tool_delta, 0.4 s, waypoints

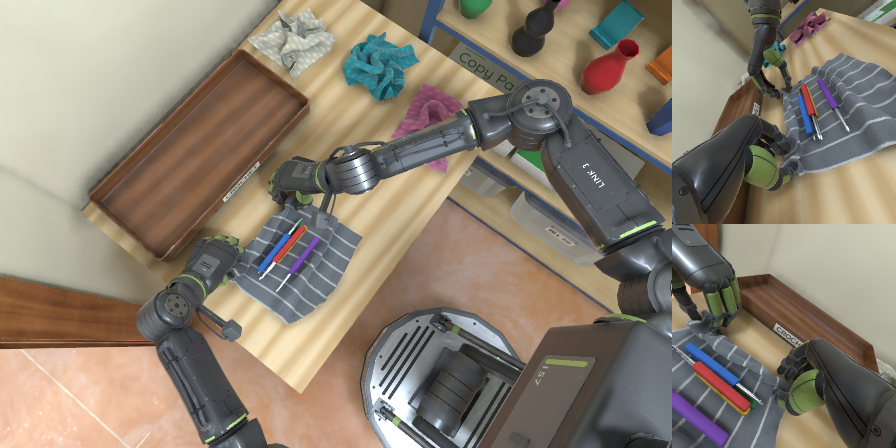R -88 901 281, -16 97 -16, -89 -7 44, 22, tips 14 28 124, 21 65 125, 4 65 125, -13 66 122, -27 68 110. L -199 906 148, 1 99 10, -42 10 -90, 22, tips 15 -29 125, 21 -65 126, 4 -66 125, -13 -66 122, -28 -68 109. Base. Camera 933, 1 97 25, 100 -1 0

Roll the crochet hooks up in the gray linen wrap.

R500501494500499499504t501498500i500501500m500502500r500501500l499501500 L500500498500500500502t500501500i500499500m500499500r500499500l500499500 B500500500
